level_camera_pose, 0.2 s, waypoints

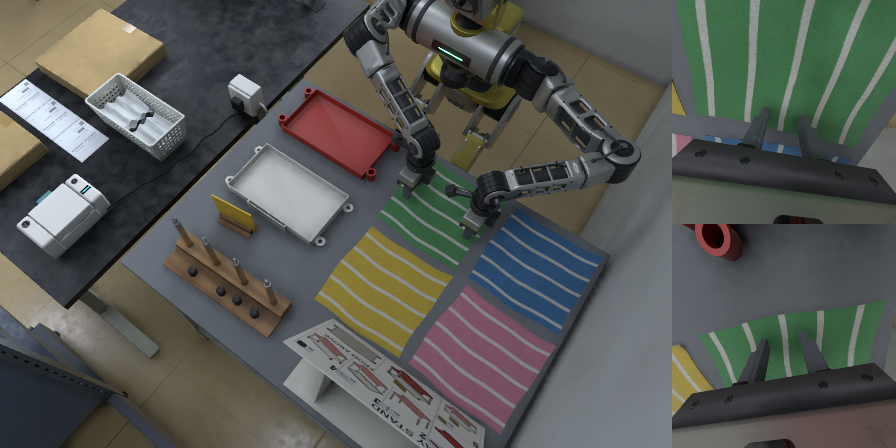R 200 1213 721, -1 100 0, 61 1 79, 42. L 347 1215 600, 0 100 0, 62 0 79, 39. Base. Camera 1236, -1 89 45, 100 1 0
R550803430499600500561501579042 L587804400500600500562500579039 B500500500

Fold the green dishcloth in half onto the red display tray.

R550804430
